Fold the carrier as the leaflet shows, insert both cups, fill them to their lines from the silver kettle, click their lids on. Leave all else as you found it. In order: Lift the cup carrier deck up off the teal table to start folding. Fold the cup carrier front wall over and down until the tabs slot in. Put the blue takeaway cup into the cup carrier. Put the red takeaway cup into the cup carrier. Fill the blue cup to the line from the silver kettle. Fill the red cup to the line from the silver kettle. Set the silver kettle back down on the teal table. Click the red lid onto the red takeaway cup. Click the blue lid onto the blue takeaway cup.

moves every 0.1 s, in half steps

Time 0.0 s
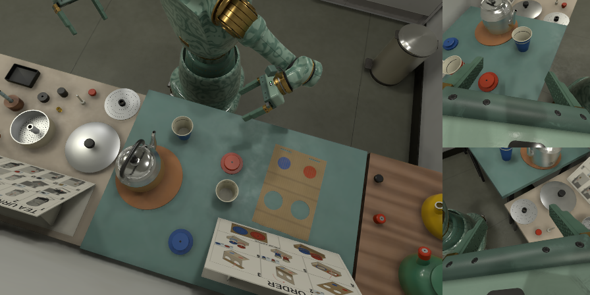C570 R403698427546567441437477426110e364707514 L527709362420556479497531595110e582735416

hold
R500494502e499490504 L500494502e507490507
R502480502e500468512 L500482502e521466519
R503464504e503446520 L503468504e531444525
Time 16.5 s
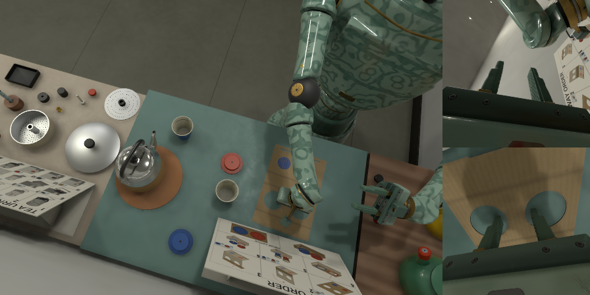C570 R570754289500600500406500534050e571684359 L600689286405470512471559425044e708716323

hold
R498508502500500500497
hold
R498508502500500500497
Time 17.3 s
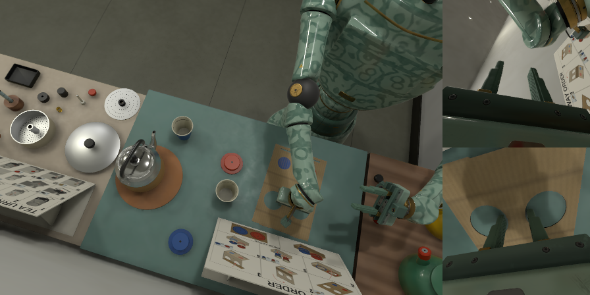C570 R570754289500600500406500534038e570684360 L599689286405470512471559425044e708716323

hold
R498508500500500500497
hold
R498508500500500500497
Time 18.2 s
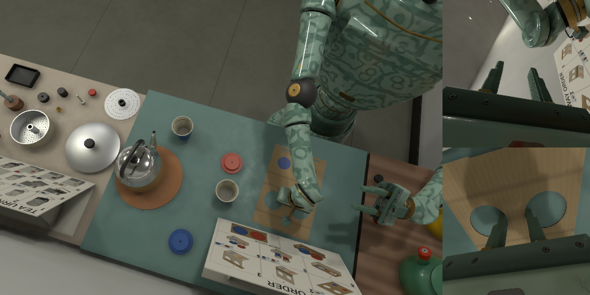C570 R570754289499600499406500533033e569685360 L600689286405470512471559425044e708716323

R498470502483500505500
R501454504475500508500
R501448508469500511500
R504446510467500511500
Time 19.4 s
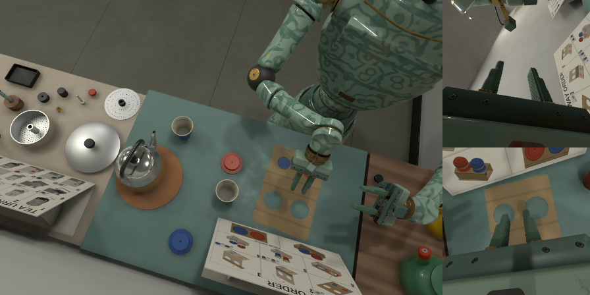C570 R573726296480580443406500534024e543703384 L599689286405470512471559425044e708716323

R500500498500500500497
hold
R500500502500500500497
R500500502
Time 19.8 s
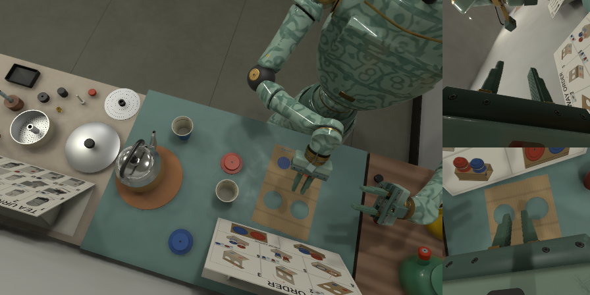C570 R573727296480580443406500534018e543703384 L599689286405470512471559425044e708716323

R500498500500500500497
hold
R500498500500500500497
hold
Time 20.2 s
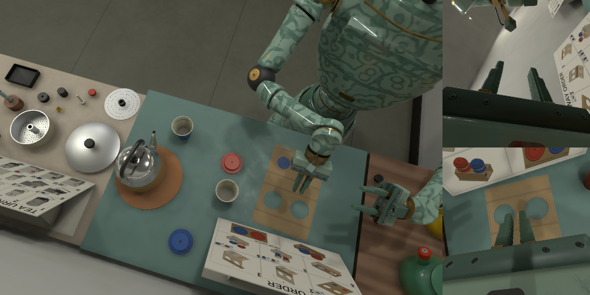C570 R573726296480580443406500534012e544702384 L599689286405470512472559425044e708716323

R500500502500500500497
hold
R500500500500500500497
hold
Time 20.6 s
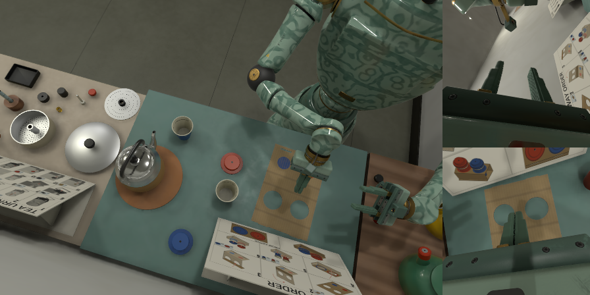C570 R573727296480580443406500534000e544702384 L599689286405470512472559425044e708716323

R500498500500500500540
R500504500504500499540
R500510498508500497531
R497522494517500493500
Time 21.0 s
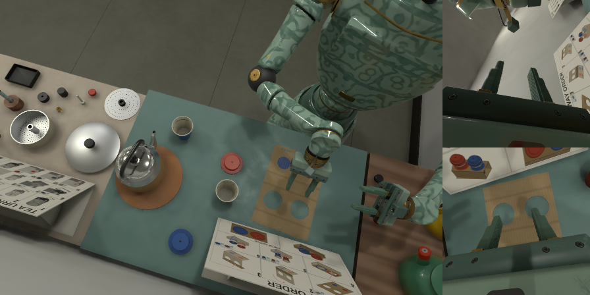C570 R573728295481582447406500534053e544702383 L599689286405470512472559425044e708716323

R496534488527500492500
R496540487533500489500
R496542488535500488500
R494542489535500488500
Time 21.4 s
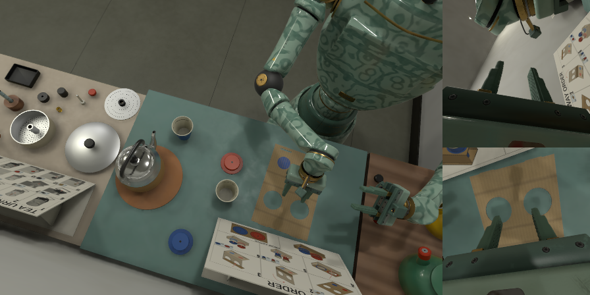C570 R572736293488593465406500534053e548698377 L599689286405470512472559425044e708716323

R494542487537500488500
R496542487534500486500
R496540488533502489500
R497540492527502492500
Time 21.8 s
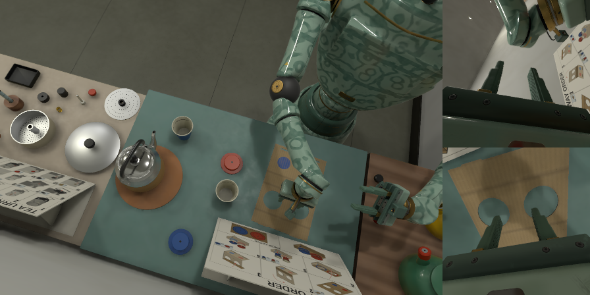C570 R570746290498600493406500534053e559691366 L599689286405470512472559425044e708716323

R497538494519500493500
R498534498510500496500
R498528500
R498522500
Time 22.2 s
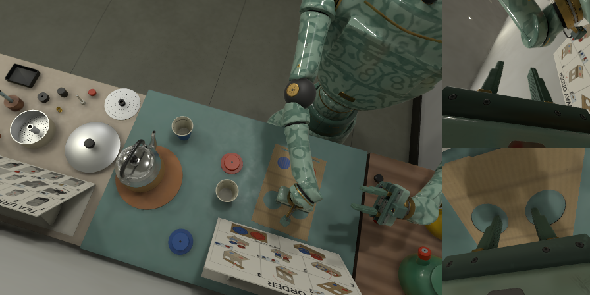C570 R570753289500600500406500534053e568685360 L599689286405470512472559425044e708716323

R498514500
hold
hold
R498506500500500500496
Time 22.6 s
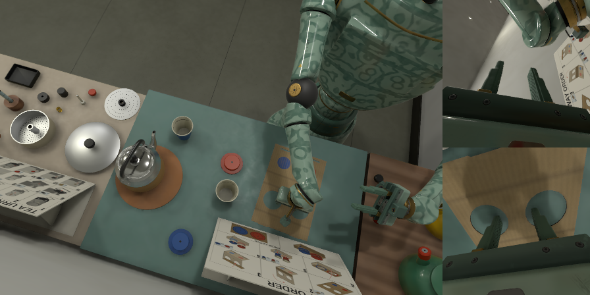C570 R570754289500600500406500534053e569685360 L599689286405470512471559425044e708716323

hold
R500506502500500500496
hold
R500506502500500498496
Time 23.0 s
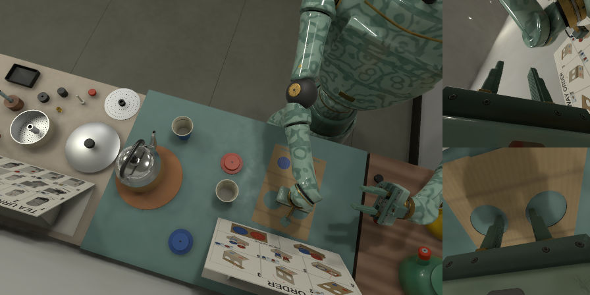C570 R570754289500600500406500534041e569685360 L599689286405470512471559425044e708716323

hold
R498506502500500500496
hold
R500506502500500500496
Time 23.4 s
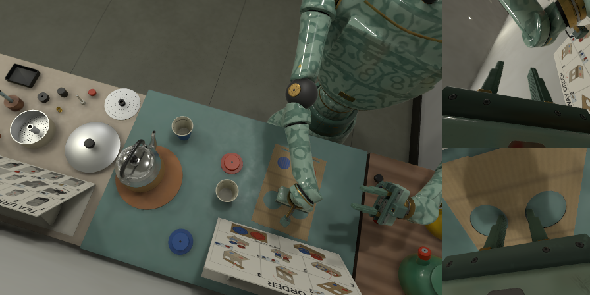C570 R570754289500600500406500534033e569685360 L599689286405470512471559425044e708716323

hold
R500506500500502500496
hold
hold
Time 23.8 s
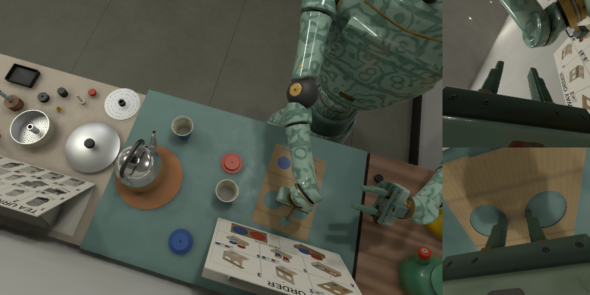C570 R570754289500600500406500534033e569684360 L600689286405470512471559425044e708716323

hold
R500498500496500501500
R500488500490500502500
R498470502483500505500
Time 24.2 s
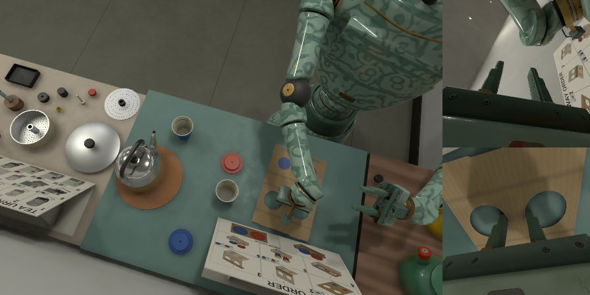C570 R570752289498600495406500534033e566688362 L599689286405470512472559425044e708716323

R499454506475500508500
R501448508471500511500
R502446510469500511500
R504448512467500511500
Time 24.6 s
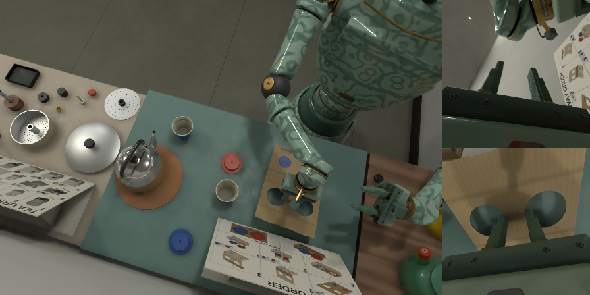C570 R571741290491596474406500534033e553696372 L599689286405470512471559425044e708716323

R505448515467500511500
R505448517467500511500
R505450519467500511500
R508452521467500511500
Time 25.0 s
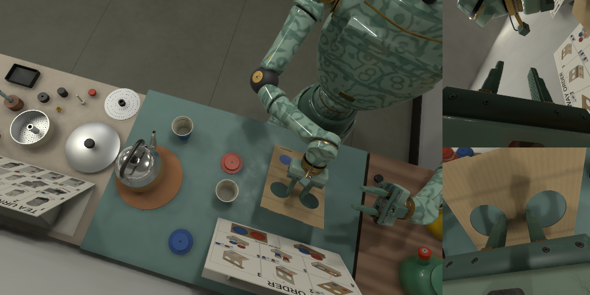C570 R572730294483586452406500534033e545700380 L599689286405470512471559425044e708716323

R508454525467500511500
R508454527466500514500
R511456529466500514500
R511458531467500511500
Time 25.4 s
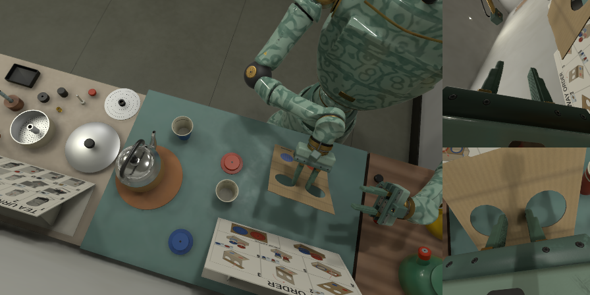C570 R574721300476569432406500534033e541704388 L599689286405470512471559425044e708716323

R511464531471500511500
R508474523479502508500
R505484515487500504500
R503492508492500501500
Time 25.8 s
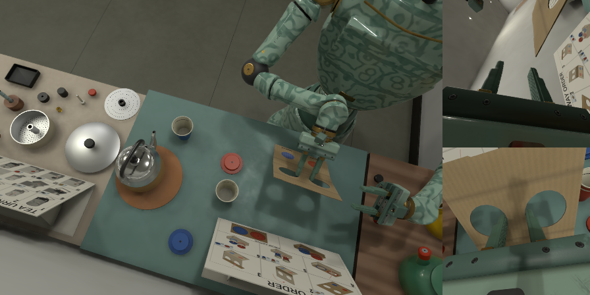C570 R576716305473558423406500534033e539706393 L599689286405470512471559425044e708716323

R500498502
hold
R500500500500500500500
L500500502
L498510502
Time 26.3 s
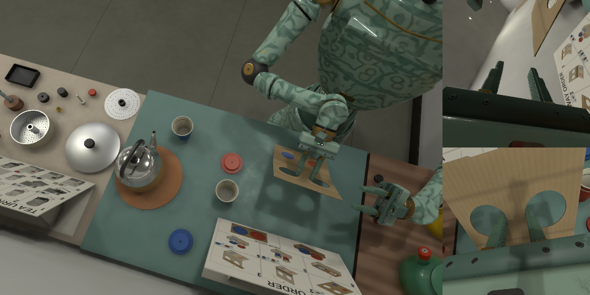C570 R576716305472557423406500534033e539706393 L599689286405470512472559425044e708716323

L494524503
L488544504
L483556507500498500494
L477548508
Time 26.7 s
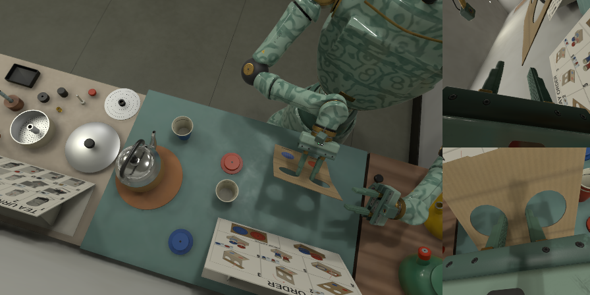C570 R576716305472557423406500534033e539706393 L598696286405470512472559425043e705719326

L471530509500498500494
L468508505
L470496503500500500494
L476492502
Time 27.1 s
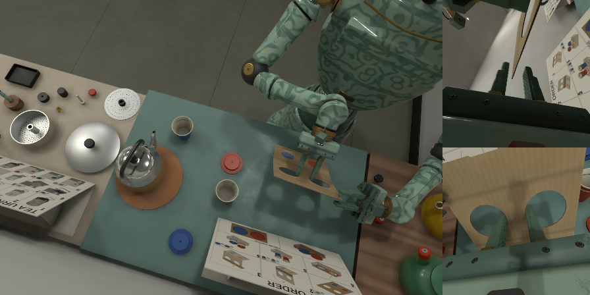C570 R576716305472557423406500534033e539706393 L591701288405469511472559424026e700721326

L484494503502500498496
L494496501
L500498500500500500500
hold
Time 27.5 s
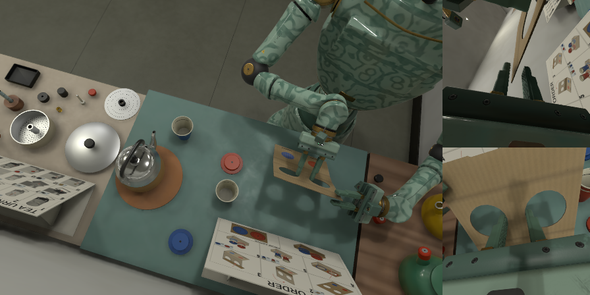C570 R576716305472557423406500534033e539706393 L589700288405470511473560425022e699721325

L500498502500500500494
L500498502
L500500502500500500494
L500500500
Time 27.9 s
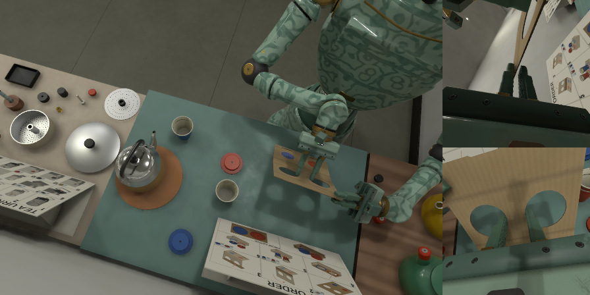C570 R576716305472557423406500534033e539706393 L589700288405470511473560425010e699721326

L500498500500500500497
hold
L500500500500500500497
L500500500
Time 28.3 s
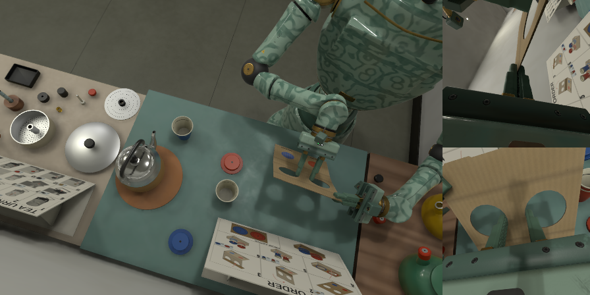C570 R576716304472558423406500534033e539706393 L589700288405470511472560425001e699721325

L500500500
hold
R500498502498500500522
hold
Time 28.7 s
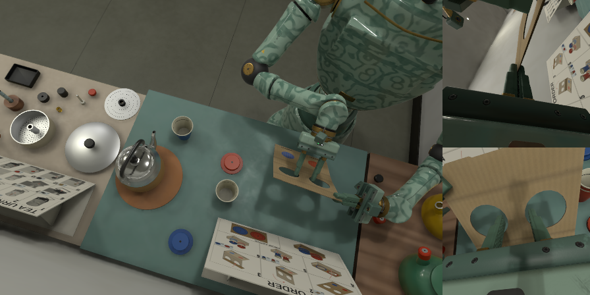C570 R576716304473557423406500534055e539706393 L589700288405470511472560425001e699721325

hold
hold
R500498502
R503494508
R507486517 L500500500498500500500
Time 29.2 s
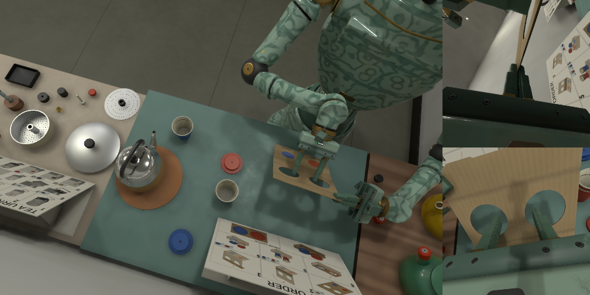C570 R576715305472557423406500534055e539706393 L589700288405470511472560425001e699721325

R511478531500500498500 L500498502496500501500
R513474540495498495496 L500498502492500503500
R513482542488496490500 L501498504485500505500
R510492539483492483496 L501498504479500508500
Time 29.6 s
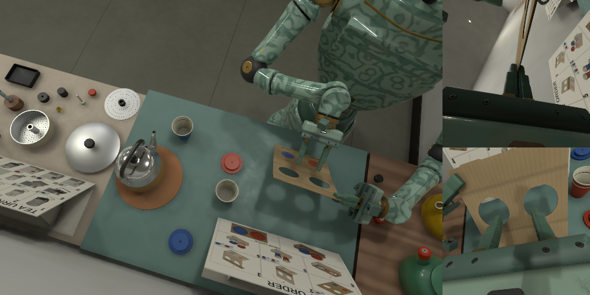C570 R578711313476555420405506532051e538708398 L589700288406469513471554421001e698721326

R508500535478488477500 L501500504475500508500
R506506534476486476496 L501500506473500508500
R504508536474482478500 L503500506473500508500
R503510540474480480496 L503498504473500508500
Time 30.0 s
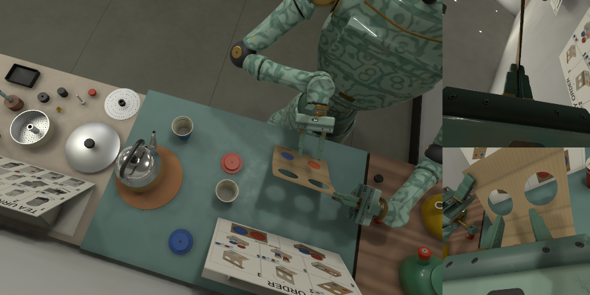C570 R580712320493543410406526520044e529707414 L589700289408465519468537413001e695721325

R497512543473478486500 L501498504473500508500
R493514544474474490496 L501500504473500508500
R489516542475470498500 L500504502473500508500
R486518537476468504500 L500506500473500508500e481498495
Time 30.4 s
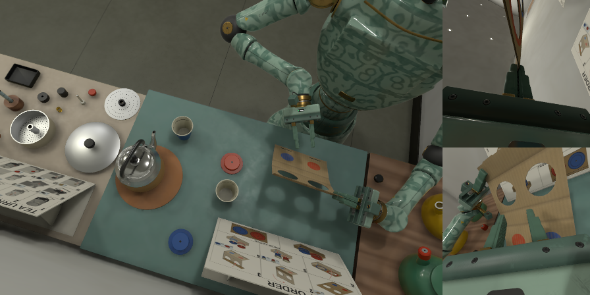C570 R579714328510527404406535500036e521700434 L589700290410463525466520408001e693720324

R483518531479468509500 L500506500473500508500
R480518526482468515500 L500508498475500508500
R479518518487468518500 L500510498475500508500
R480518511489468520500 L500510498473500508500
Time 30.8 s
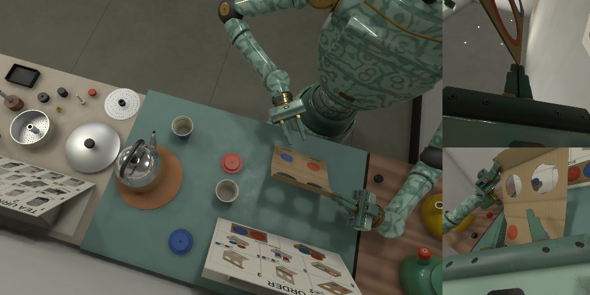C570 R574719335533515407407523471036e519695447 L589702290413462533466497406001e689719322

R479516509489468522500 L499510496473500508500
R479516508493468521500 L499510496473500508500
R479516506495468521500 L499512496473500508500
R480514501496468523500 L499514496473500508500
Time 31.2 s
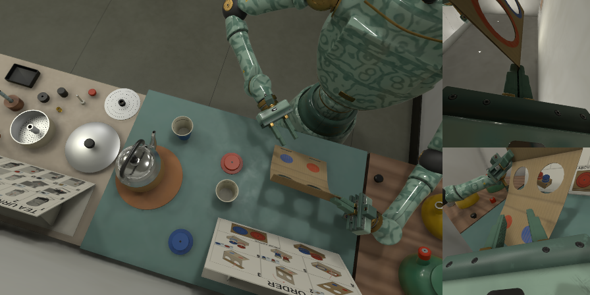C570 R569723336551517416414506449036e524699452 L589705289416463540467477409001e685717318

R480514501498468523500 L499516494473500508500
R480512499501468520500 L499516494473500508500
R479514497503468520500 L497516494473500508500
R479514497506468521500 L497514496477500506500
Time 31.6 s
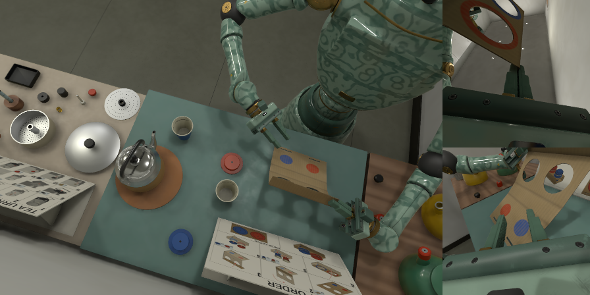C570 R564726336566526430429494430036e521698446 L588708288419465547469457415001e681713314

R479514497509468521500 L499512496483498505500
R479512497511470518500 L500508498488498504500
R477512496515470518500 L500502500492500501500
R477514494517470519500 L500500500
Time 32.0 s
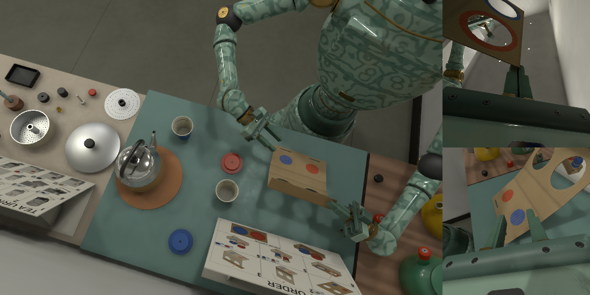C570 R560729335575541449448491415036e517694435 L588710287420467550471449419001e679711313

R477514494519472517500
R479512495521476515500
R483508497516484512500
R489504498511490508500
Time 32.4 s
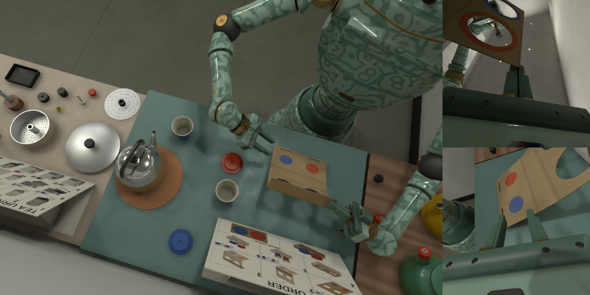C570 R555732334577555469464498407036e515690423 L588710287420468550471448419001e679711313

hold
R500498500
hold
hold
R510502498
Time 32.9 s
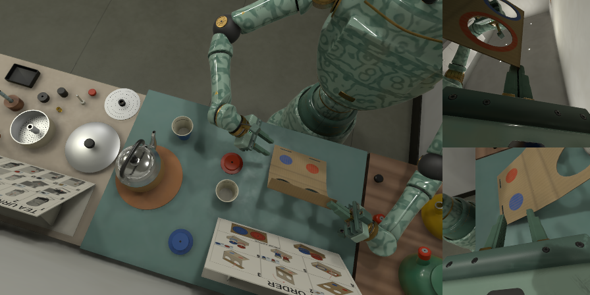C570 R554732334577557472466500406036e515689421 L588710287420468550471448419001e679711313

R522506496500498500500
R537512494
R547516490
R539520494
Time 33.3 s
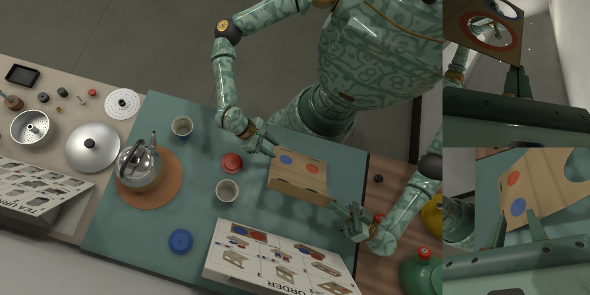C570 R560734333577557473467500406036e517692419 L588710287420468550471448419001e679711313

R524526496500498500500 L500500502496500501500
R510528496 L501502506488500504500
R501526496500500500500 L504504510481500505500
R499524494 L506508513473500508500
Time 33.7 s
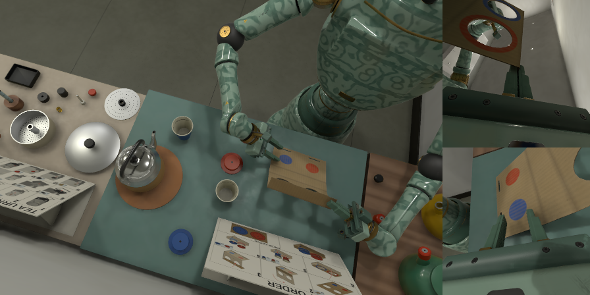C570 R564740331578557473467500405036e519694417 L588711288420469552473442423001e679711312

R499522494 L507512517465500510500
R499522494 L505516519461502510500
R497522494 L506516521462502512500
R497522496 L508518523463502512500
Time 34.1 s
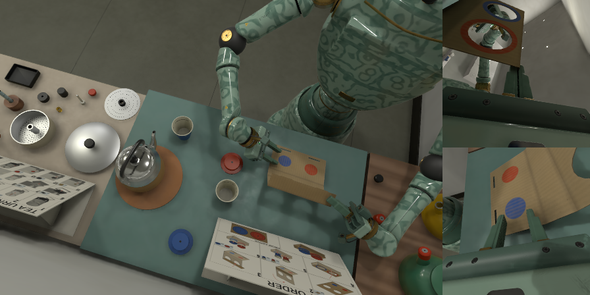C570 R564745330578557473467500405036e520696415 L590714291422476559479422441001e680710311

R499520496 L510520525463502512500
R500522498 L510522525461502510500
R500522498 L508524525461502510500
R500520500 L508520527463502510500
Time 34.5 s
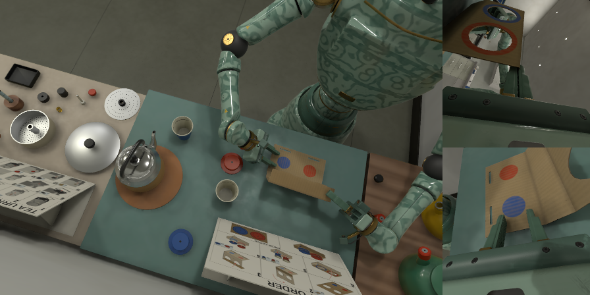C570 R563749329578557473467500405036e522698413 L591718296424484563487409462001e683711312

R500518500 L511516531463502512500
R500514500 L514508534462502512500
R500514502 L512506535461502510500e531512513
R500516502 L512504535463502510500
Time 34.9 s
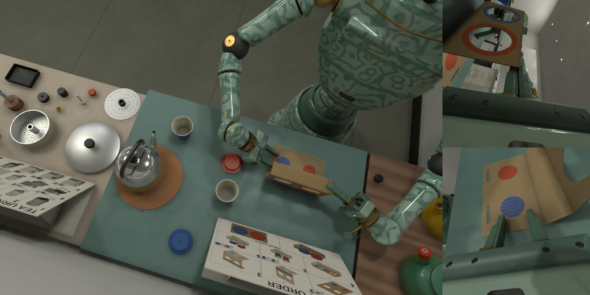C570 R564752328578556473467500405036e523699413 L594721303425496566498400491001e689713314

L512504535463502510500
L511506533463502510500
L509508531463502510500
L509512531461502510500
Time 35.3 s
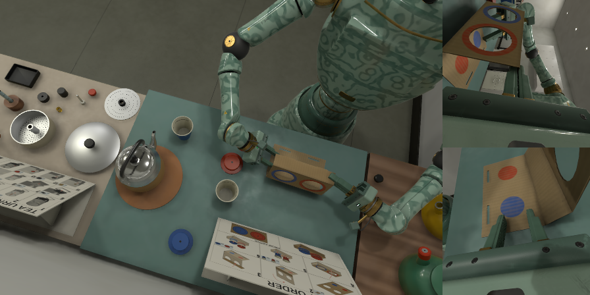C570 R564752328578556473467500406036e523699412 L597722311425506565507402518001e697715317

L511514531461502510500
L511514531463502510500
L511516529463504508500
L508520527463504508500
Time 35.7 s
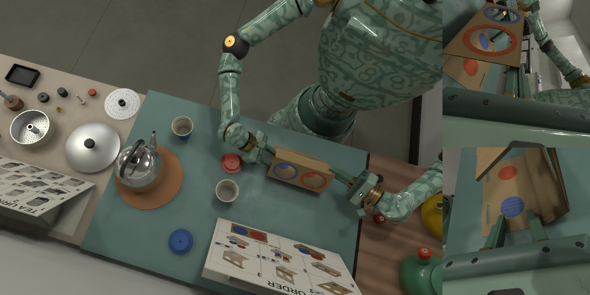C570 R564752328579556473467500406036e523699412 L599725316423515562516410541001e703716321

L510522527463504510500
L510524525461504510500
L508524523461504508500e521504517
L508526521463502508500
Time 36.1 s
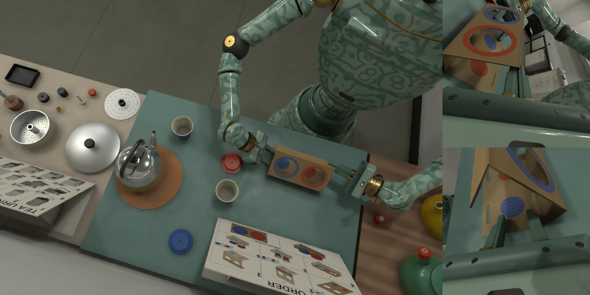C570 R564752328579556473467500406036e523699412 L601730323421525556524429566001e709718325

L507528519463504508500
L507530517461504508500
L507530515461502508500
L506530511463502508500
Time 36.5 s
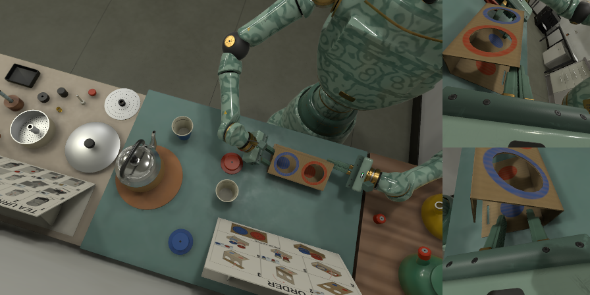C570 R564752328578556473467500406036e523699412 L602736326418531548530452583001e714719330

L505532507463504508500
L505532505463504508500
L505530503463502508500
L502526500463502508500
